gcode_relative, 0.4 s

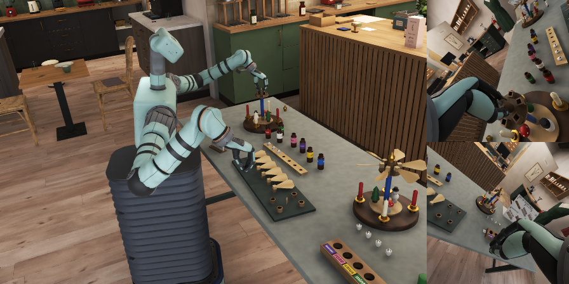R 320 -545 311, 0 0 -100, 100 -8 0, 0, tips 12 36 104, 18 44 105, 3 41 105. L 549 404 206, 3 -4 -100, -88 47 -4, 7, tips 13 -27 105, 18 -52 106, 3 -42 105. Base. Camera 207 -1564 928, 3 89 -45, 99 -8 -10

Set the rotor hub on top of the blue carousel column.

T2 G91 G1 X0.0 Y0.0 Z0.0 A0.0 B0.0 C0.0 S15.6
T2 M100 (thumb) -0.6 7.1 0.5
T2 M100 (index) 0.2 -6.6 0.3
T2 M100 (middle) 0.0 -6.7 -0.1
